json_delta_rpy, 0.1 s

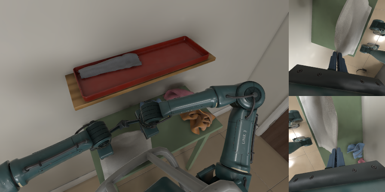R 396 -111 200, 31 0 -95, 95 1 31, 3. L 396 63 201, 31 1 -95, -95 0 -31, 4. Base. Camera 53 44 836, 60 -29 -75, -44 -90 -1

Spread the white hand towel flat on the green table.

{"right": {"position": {"x": 11.8, "y": -0.2, "z": -11.4}, "rotation": {"roll": -0.1, "pitch": -0.9, "yaw": 0.0}, "grip": 0.04}, "left": {"position": {"x": 11.1, "y": 0.2, "z": -11.4}, "rotation": {"roll": 0.0, "pitch": -0.9, "yaw": 0.0}}}
